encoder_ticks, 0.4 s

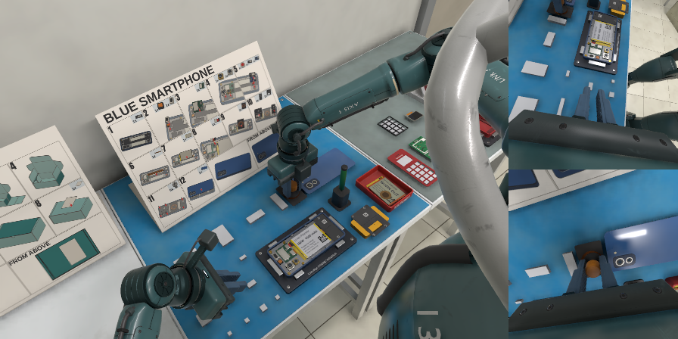R joints 81 48 -108 92 -98 66 -120, 470 -265 825, 0 0 -100, -24 -97 0, 23. L joints 45 31 -63 97 85 -69 -55, 403 9 867, -17 -62 -76, -97 26 0, 13. Torso joints 426. Base. Camera 151 191 1525, 46 -48 -75, -77 -64 -7
2965,2598,824,3093,934,2797,686,23,2565,2404,1335,3150,3019,1261,1424,13,426,0,0,2048

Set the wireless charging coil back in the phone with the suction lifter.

2998,2627,829,3241,896,2838,811,0,2565,2404,1335,3149,3018,1261,1424,13,426,0,0,2048
